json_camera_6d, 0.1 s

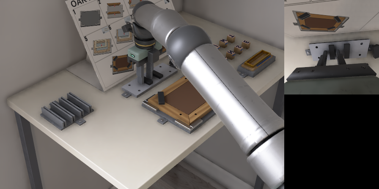R 9 -55 1396, 0 80 59, 68 -43 59, 30. Camera 1665, 0 -80 -60
{"arm": {"position": [0.009, -0.055, 1.396], "rotation": [-0.732, -0.406, 0.547, 0.682, -0.433, 0.590], "gripper": 0.030}}

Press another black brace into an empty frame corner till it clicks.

{"arm": {"position": [0.009, -0.055, 1.396], "rotation": [-0.731, -0.407, 0.547, 0.682, -0.433, 0.589], "gripper": 0.030}}
